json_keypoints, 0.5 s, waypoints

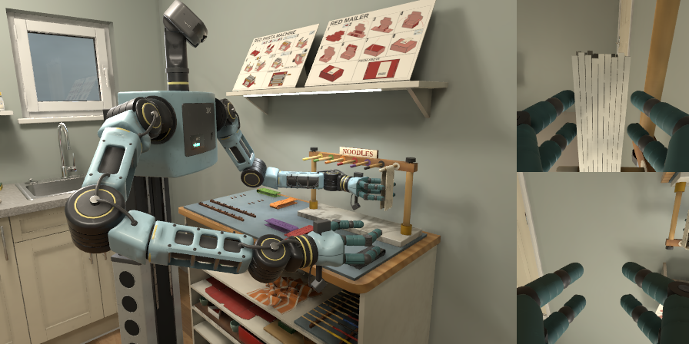R 587 -211 1092, 75 66 0, -66 75 0, 36, tips 18 -26 131, 19 26 131, -19 26 131, -19 -26 131. L 647 281 1067, 85 -52 1, 52 85 0, 51, tips 18 34 131, 19 -33 131, -19 -34 131, -19 33 131. Base. Camera 584 -904 1368, -30 93 -20, 95 30 -2
{"right": {"points": [497.5, -290.7, 1092.1, 605.9, -232.2, 1092.0, 568.9, -190.3, 1092.1], "thumb": [18.4, -26.0, 131.1], "index": [18.6, 26.1, 131.3], "middle": [-18.6, 26.0, 131.4], "ring": [-18.6, -25.7, 131.2]}, "left": {"points": [544.6, 343.4, 1066.7, 665.6, 311.5, 1067.2, 628.6, 250.6, 1067.5], "thumb": [18.3, 34.0, 130.9], "index": [18.6, -33.4, 130.8], "middle": [-18.6, -33.8, 130.8], "ring": [-18.6, 33.3, 130.9]}, "base": [0.0, 0.0, 0.000]}

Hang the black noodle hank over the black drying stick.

{"right": {"points": [497.5, -290.8, 1092.1, 605.9, -232.3, 1092.0, 568.9, -190.4, 1092.0], "thumb": [19.1, -26.0, 131.7], "index": [18.6, 25.7, 131.1], "middle": [-18.6, 26.5, 131.3], "ring": [-18.6, -26.3, 131.5]}, "left": {"points": [509.3, 347.0, 1060.5, 631.7, 321.0, 1059.9, 598.1, 258.9, 1062.5], "thumb": [18.3, 32.2, 130.9], "index": [18.6, -30.9, 130.8], "middle": [-18.6, -31.0, 130.8], "ring": [-18.6, 30.2, 130.9]}, "base": [0.2, -0.1, 0.000]}
